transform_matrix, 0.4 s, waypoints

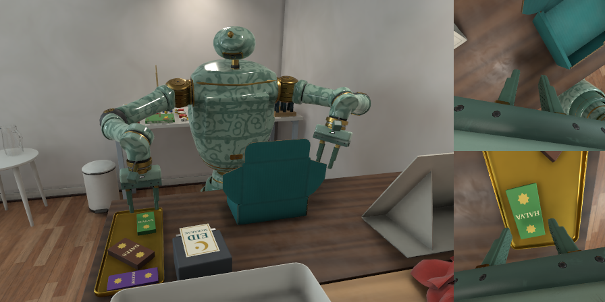R 573 -384 61, 1 -1 -100, 9 -100 1, 61. L 553 205 141, 10 -26 -96, -71 -69 11, 32. Base. Camera 1383 -303 518, -92 19 -34, 21 98 0
right matrix: 0.996 0.089 0.011 0.573 0.089 -0.996 -0.006 -0.384 0.010 0.007 -1.000 0.061; gripper: 0.061
left matrix: 0.696 -0.711 0.099 0.553 -0.673 -0.694 -0.256 0.205 0.251 0.111 -0.962 0.141; gripper: 0.032
base: 0.000 0.000 0.000

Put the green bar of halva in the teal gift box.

right matrix: 0.996 0.094 0.006 0.561 0.094 -0.995 -0.009 -0.386 0.005 0.010 -1.000 0.022
left matrix: 0.696 -0.711 0.099 0.553 -0.673 -0.694 -0.255 0.205 0.250 0.111 -0.962 0.141
base: 0.000 0.000 -0.001
